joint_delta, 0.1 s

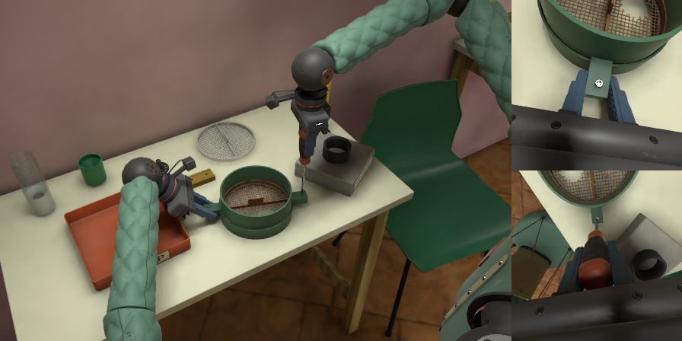R joints 116 43 -102 123 109 -85 25, 606 -107 203, 0 0 -100, 79 -61 0, 28. L joints 71 35 -70 88 118 -91 -81, 774 68 28, -49 -51 -71, -73 69 0, 26. Torso joints 518. Camera 190 665 940, 43 -59 -68, -81 -59 -1

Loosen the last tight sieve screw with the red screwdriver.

R497500496502495505551472 L500501500501500502502474
